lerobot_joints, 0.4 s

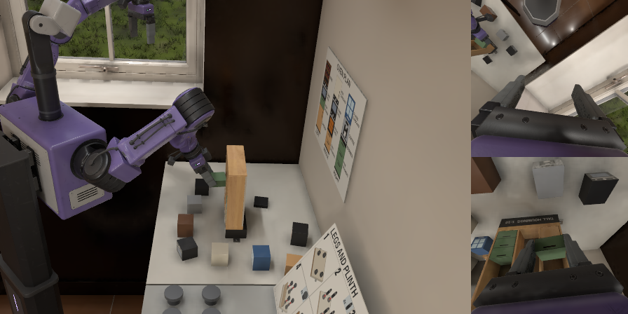R joints 134 27 33 120 -82 -68 140, 502 -210 151, 41 -29 -87, 59 81 0, 55. L joints 153 3 18 44 44 -143 67, 526 201 565, 0 0 -100, 0 100 0, 94. Torso joints 829. Base. Camera -461 -1190 1069, 64 57 -51, 69 -72 5
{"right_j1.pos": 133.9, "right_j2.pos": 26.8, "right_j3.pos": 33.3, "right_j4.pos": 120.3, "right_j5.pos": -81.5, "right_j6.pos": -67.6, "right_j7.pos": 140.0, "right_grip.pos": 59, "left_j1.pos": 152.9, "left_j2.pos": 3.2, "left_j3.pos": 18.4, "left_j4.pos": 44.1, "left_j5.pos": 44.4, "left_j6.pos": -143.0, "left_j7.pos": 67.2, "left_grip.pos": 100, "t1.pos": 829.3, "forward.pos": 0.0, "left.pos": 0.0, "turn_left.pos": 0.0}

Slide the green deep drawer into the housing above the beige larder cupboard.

{"right_j1.pos": 132.5, "right_j2.pos": 25.1, "right_j3.pos": 32.7, "right_j4.pos": 114.9, "right_j5.pos": -77.3, "right_j6.pos": -68.4, "right_j7.pos": 141.0, "right_grip.pos": 48, "left_j1.pos": 152.9, "left_j2.pos": 3.1, "left_j3.pos": 18.4, "left_j4.pos": 44.0, "left_j5.pos": 44.5, "left_j6.pos": -143.1, "left_j7.pos": 67.4, "left_grip.pos": 100, "t1.pos": 829.3, "forward.pos": -0.1, "left.pos": 0.0, "turn_left.pos": 0.0}
